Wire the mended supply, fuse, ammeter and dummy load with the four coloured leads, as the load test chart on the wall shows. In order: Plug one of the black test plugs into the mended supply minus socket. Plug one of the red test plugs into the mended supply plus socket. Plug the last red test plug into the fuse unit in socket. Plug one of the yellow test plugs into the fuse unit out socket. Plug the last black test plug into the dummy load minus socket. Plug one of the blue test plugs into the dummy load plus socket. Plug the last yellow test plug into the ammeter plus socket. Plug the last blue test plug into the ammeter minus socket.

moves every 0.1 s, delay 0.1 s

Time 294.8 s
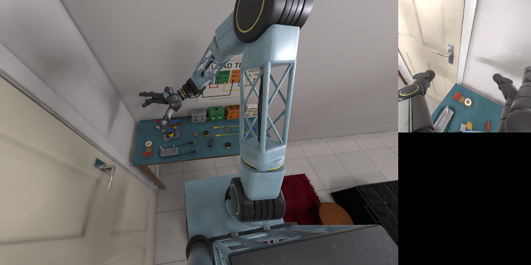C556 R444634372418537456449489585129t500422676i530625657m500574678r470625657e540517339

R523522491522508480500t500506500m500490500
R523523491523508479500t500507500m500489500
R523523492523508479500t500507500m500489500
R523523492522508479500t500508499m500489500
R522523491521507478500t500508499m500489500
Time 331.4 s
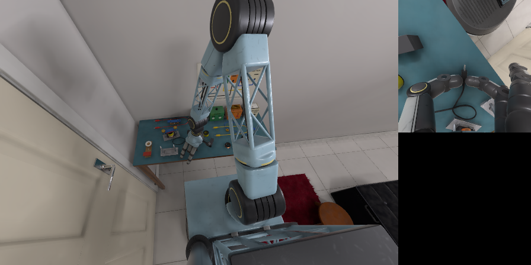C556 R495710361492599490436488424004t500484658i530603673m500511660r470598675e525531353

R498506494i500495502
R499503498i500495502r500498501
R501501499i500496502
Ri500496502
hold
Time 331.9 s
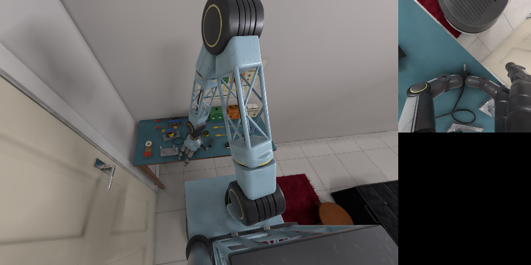C556 R493712359492599491432488428004t500484658i530597675m500511660r470595676e522532354

Rt500511493i500499500m500482489
Rt500504498i500501499m500493497
Rt500499500i500502499m500500501
Rm500501500
R501501499500501500500t500499500
Rt500498500m500501499
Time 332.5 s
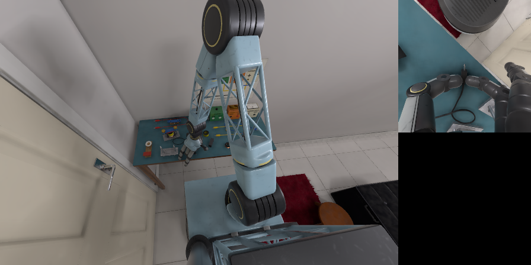C556 R493712359491599491432488428006t500483658i530597675m500512661r470595677e522532354

Rt500496500m500503500
Rt500492501i500509495m500509500r500510495
Rt500491500i500518489m500510500r500517491
Rt500495500i500520488r500517490
Ri500517488r500513491
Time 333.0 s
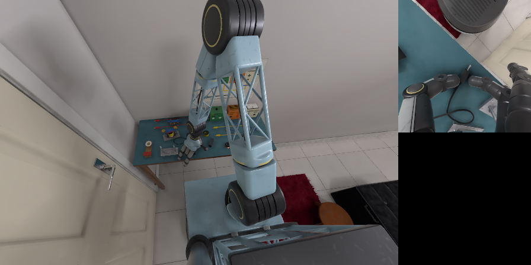C556 R493712358491599491432488428023t500475658i530609668m500521660r470608670e522532354

Ri500510492
Ri500506495r500507494
Ri500504497
R500499500r500505496
R500493500r500506495
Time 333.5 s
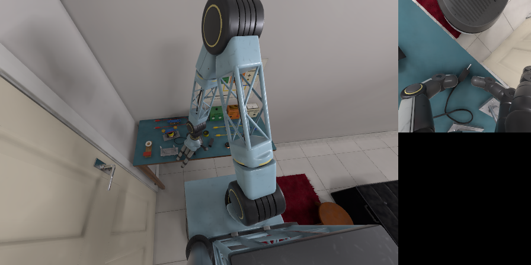C556 R493712358492599491432488428026t500474658i530625657m500523660r470614666e522532354

R501485500
R501478500
R500474500501499501500r500505496
R497473502503499501500
R495471503505498501500r500505496
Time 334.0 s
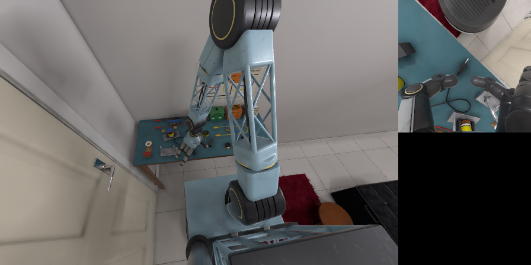C556 R492701359491599493432488427026t500474658i530625657m500523660r470618663e528523345

R488466507510497502500r500505496
R483462511515496503500r500505496
R482465512515496504500r500505496
R484473510513496503500
R487479511511497502500
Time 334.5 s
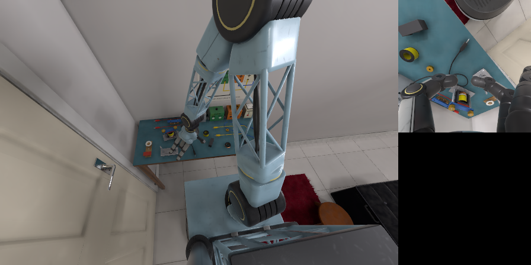C556 R485685365486598513437501422026t500474658i530624657m500523660r470623658e526511323

R485480509511497502500r500502498
R482483512511496503500
R479486515510496503500
R477489518509496503500
R469493522509495503500
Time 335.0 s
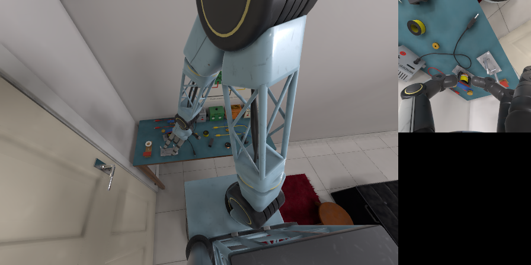C556 R475676372481594528442512419026t500474658i530624657m500523660r470623659e518508311

R463497528510494504500
R458501531510493504500
R456501532509493504500
R456501532509493504500
R457501533509493504500
